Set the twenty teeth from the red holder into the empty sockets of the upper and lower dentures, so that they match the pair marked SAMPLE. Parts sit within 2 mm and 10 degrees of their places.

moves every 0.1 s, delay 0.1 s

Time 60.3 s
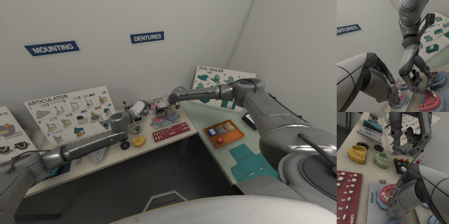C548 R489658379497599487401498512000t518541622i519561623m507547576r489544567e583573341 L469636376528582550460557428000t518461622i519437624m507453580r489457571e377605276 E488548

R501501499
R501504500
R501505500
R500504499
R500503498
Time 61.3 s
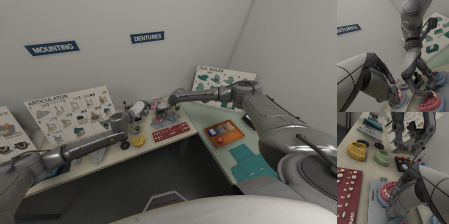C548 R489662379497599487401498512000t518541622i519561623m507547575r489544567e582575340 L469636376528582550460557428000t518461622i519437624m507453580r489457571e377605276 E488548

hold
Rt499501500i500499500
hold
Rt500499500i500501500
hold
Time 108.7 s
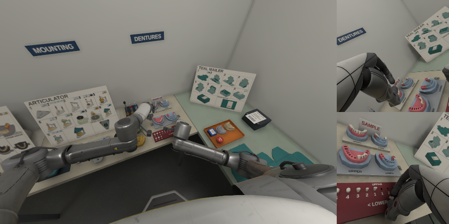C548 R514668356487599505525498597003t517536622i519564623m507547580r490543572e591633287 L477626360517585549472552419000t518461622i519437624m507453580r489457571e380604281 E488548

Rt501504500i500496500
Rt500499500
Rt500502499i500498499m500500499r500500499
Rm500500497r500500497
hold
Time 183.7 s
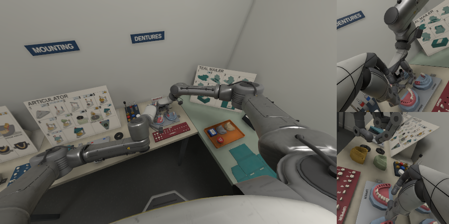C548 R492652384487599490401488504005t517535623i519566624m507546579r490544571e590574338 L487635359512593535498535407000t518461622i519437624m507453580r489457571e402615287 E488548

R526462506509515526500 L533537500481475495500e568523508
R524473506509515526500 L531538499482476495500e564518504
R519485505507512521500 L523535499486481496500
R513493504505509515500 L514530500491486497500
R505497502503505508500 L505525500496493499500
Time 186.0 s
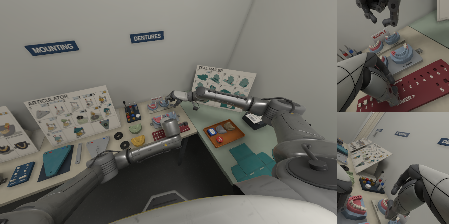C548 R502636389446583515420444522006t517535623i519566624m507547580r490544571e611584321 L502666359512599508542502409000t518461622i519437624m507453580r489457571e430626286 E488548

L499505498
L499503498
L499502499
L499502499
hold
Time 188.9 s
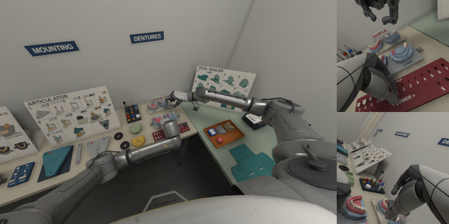C548 R502636389446583515420444522006t517535623i519566624m507547580r490544571e611584321 L501665359512599508541502409000t518458622i519440624m507453576r489456567e430626286 E488548

L466478523500508500500e467483513
L457480529500511500500e459479514
L458486529500511499500e462480510
L473494518500507499500
L489501506
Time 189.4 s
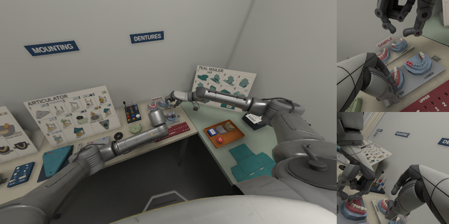C548 R502636389447583515420445522006t517535623i519566624m507547580r490544571e612584321 L485657371513599505527502404000t518458622i519440624m507453576r489456567e414618290 E488548

L499503500
L500501499
hold
hold
L499502499
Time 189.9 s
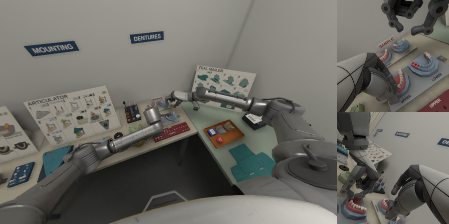C548 R502636389446583515420444522006t517535623i519566624m507547580r490544571e612584321 L483658372513599505526502404000t518458622i519440624m507453576r489456567e413618290 E488548

L499505499
L500505499
L500504499
L499503499
L499502499
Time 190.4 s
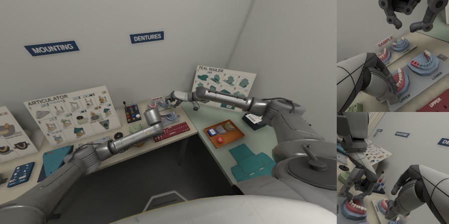C548 R502636389446583515420444522006t517535623i519566624m507547580r490544571e612584321 L483661372513599505526502404000t518458622i519440624m507453576r489456567e413619289 E488548

L499501498
L500501498
hold
hold
L499499499i501503498m500500499r500499499
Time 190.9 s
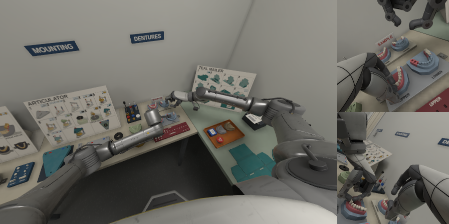C548 R502636389446583515420444522006t517535623i519566624m507547580r490544571e612584321 L483661372513599505526502404000t518458622i519440624m507453576r489456567e414619289 E488548

hold
Li500502499
Lt500499500i499500500r500501501
Lt500501500i500499501m500500501
Li500499500
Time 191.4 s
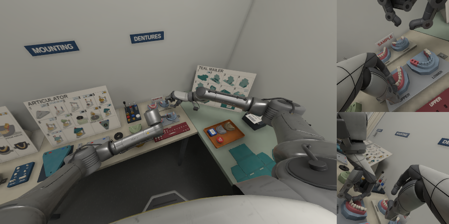C548 R502636389446583515420444522006t517535623i519566624m507547580r490544571e612584321 L483661372513599505526502404000t518458623i519440624m507453575r489456567e414619289 E488548

Lt500501500i500499500
Lt500501500i500498500
Lt500502500i500497500
Li500498500
Lt500502500m500500502r500500502
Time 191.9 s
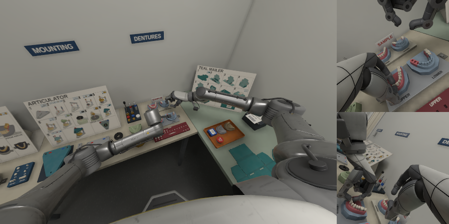C548 R502636389446583515420444522006t517535623i519566624m507547580r490544571e612584321 L483661372513599505526502404000t518460623i519437624m507453576r489457567e414619289 E488548

L500494498r500500503
L501489497m500500502r500500503
L507486491500498500500m499500502
L514488483500495500500r500500501e512503501
L522495475500493500500m500500502e519508498
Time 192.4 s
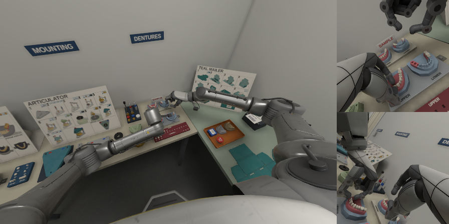C548 R502636389446583515420444522006t517535623i519566624m507547580r490544571e612584321 L486657370513599506528502404000t518461623i519437624m507453579r489457571e416620289 E488548

L525503471500492501500e523512494
L524512472500492500500e525514491
L520518478500493500500e522513490
L511518486500495500500e515509493
L504513494
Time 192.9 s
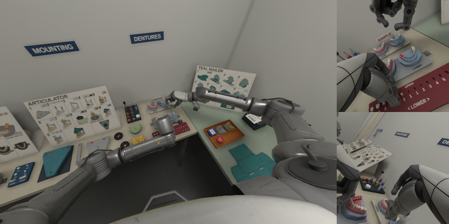C548 R502636389446583515420444522006t517535623i519566624m507547580r490544571e611584321 L497662358512599508541502409000t518462623i519437624m507453580r489457571e426626285 E488548

L500507498
hold
hold
hold
L499503499
L499506499
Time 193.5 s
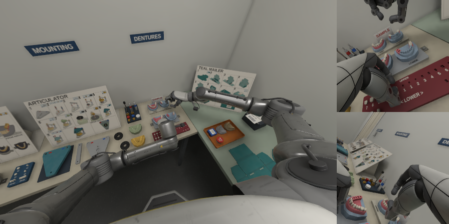C548 R502636389446583515420444522006t517535623i519566624m507547580r490544571e611584321 L497665357512599508541502409000t518462623i519437624m507453580r489457571e426627284 E488548

L499506499
L499504499
L499503499500500500500
L499502499
hold
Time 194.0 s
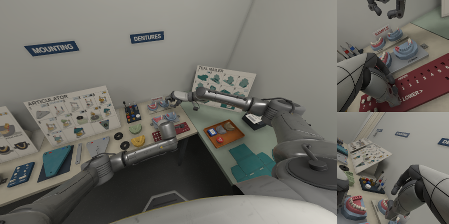C548 R502636389446583515420444522006t517535623i519566624m507547580r490544571e612584321 L497668357512599508542502409000t518462623i519437624m507453580r489457571e426627283 E488548

hold
Lt500498500i499502500
Lt501495500i500505500
hold
Lt501495500i501505500
Lt500499500i500501500
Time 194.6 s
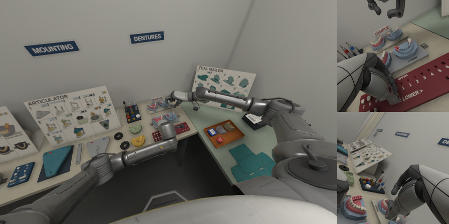C548 R502636389446583515420444522006t517535623i519566624m507547580r490544571e612584321 L497668357512599508542502409000t518457623i519441624m507453580r489457571e426627283 E488548

Lt500496498i500503498m500500498r500500498
Lm500500496r500500497
Lt501495498i501504498r500500497
Lm500500497r500500497
L499498499m500500497r500499497
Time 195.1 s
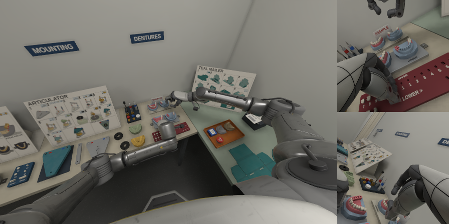C548 R502636389446583515420444522006t517535623i519566624m507547580r490544571e611584321 L497669357512599508542502409000t518457622i520442623m507453576r489457568e426627283 E488548

L499497499m500500497
L500497499
L500497499
L500496499
L499496499
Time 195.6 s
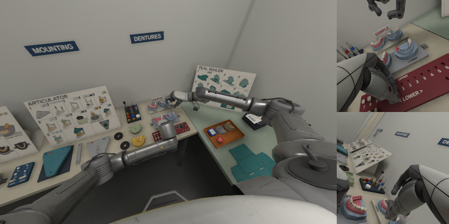C548 R502636389446583515420444522006t517535623i519566624m507547580r490544571e611584321 L497667357512599508542502409000t518457622i520441623m507453573r489456565e426627283 E488548

L499497499
hold
Lm500499499r500499499
hold
L499498499
L499494499
L498488500500502500500
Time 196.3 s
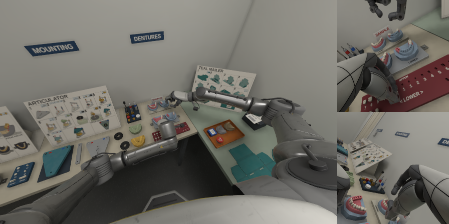C548 R502636389446583515420444522006t517535623i519566624m507547580r490544571e611584321 L497666357512599508541502409000t518456622i520441623m507452573r489455565e426627283 E488548

L491482507500512500500
L482478516500523500500e462478516
L473480524500530500500e450469518
L469485527500532500500e449465516
L471491525500532499500e455465513
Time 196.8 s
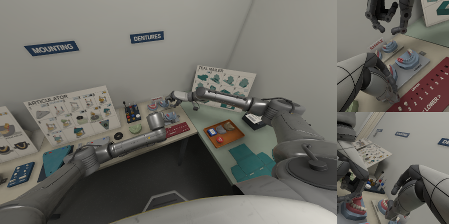C548 R502636389446583515420445522006t517535623i519566624m507547580r490544571e612584321 L488657366513599502503502400000t519456622i520441623m507452573r489455565e408615290 E488548

L476496521500529499500e465467511
L485500513500519499500
L493503505500508499500
L498503500500502499500
hold
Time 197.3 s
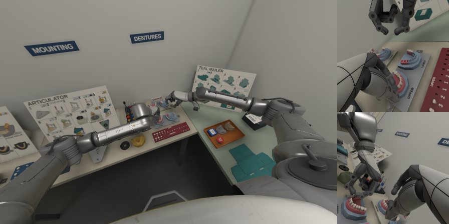C548 R502636389446583515420444522006t517535623i519566624m507547580r490544571e612584321 L482658373514599498474501403000t519456622i520441623m507452573r489455565e398607293 E488548

hold
L499502499
L499505499
L499505498
L499504498
L499503499
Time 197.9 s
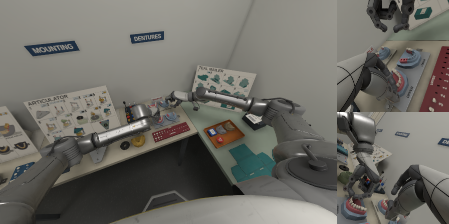C548 R502636389446583515420444522006t517535623i519566624m507547580r490544571e612584321 L481660372514599498474502403000t519456622i520441623m507452573r489455565e399608292 E488548

L499502499
L499501499
L499501499
hold
hold
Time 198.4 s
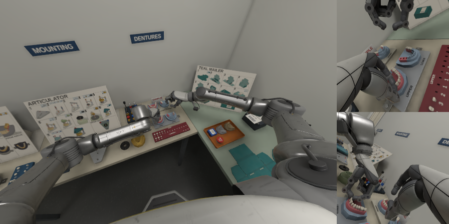C548 R502636389446583515420444522006t517535623i519566624m507547580r490544571e612584321 L481661373514599498474502403000t519456622i520441623m507452573r489455565e399608292 E488548

hold
Lt500498499i500502499
Lt500501500i500501500
Li500499500
hold
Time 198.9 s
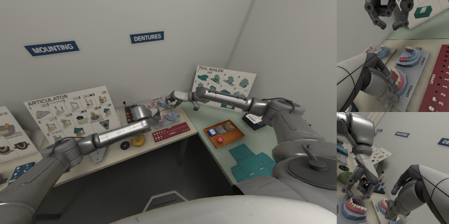C548 R502636389446583515420444522006t517535623i519566624m507547580r490544571e612584321 L481661373514599498474502403000t518458622i519441624m507452573r489455565e399608292 E488548

Lt500501500i500498500
hold
Lt500504500i500496500
Li499497500m500501503r500501503
Lm500501505r500501504
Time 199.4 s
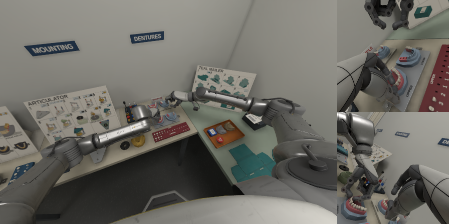C548 R502636389446583515420444522006t517535623i519566624m507547580r490544571e612584321 L481661373514599498474502403000t518461622i519437624m507452573r489455565e399608292 E488548

Lm500500506r500501505
L500496498t500501500m500501503
L500491498m499500502r500501502
L503488493500494500500m499500502
L509488485500483500500r500500501
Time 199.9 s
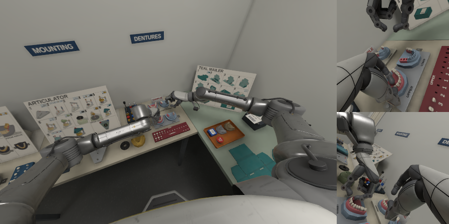C548 R502636389446583515420444522006t517535623i519566624m507547580r490544571e612584321 L482659372514599498477502403002t518462622i519436624m507453579r489457570e399608292 E488548

L516492476500474500500
L521499469501469500500
L522508467501467500500e543532487
L520516470500468501500
L515518479500475501500
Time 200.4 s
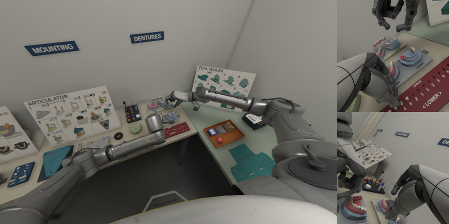C548 R502636389446583515420444522006t517535623i519566624m507547580r490544571e612584321 L491660358514599506530502405002t518462622i519436624m507453580r489456571e416624285 E488548

L508516489500486501500
L502510495
L499504498
hold
hold
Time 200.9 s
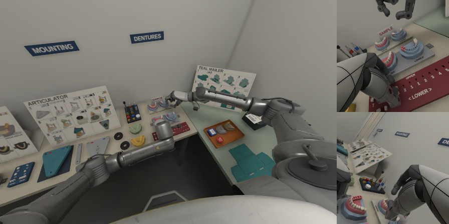C548 R502636389446583515420444522006t517535623i519566624m507547580r490544571e612584321 L493665356512599508541502409002t517462622i519436624m507453580r489456571e422627282 E488548

hold
hold
L500503499
L500507499
L500507498
L500504499
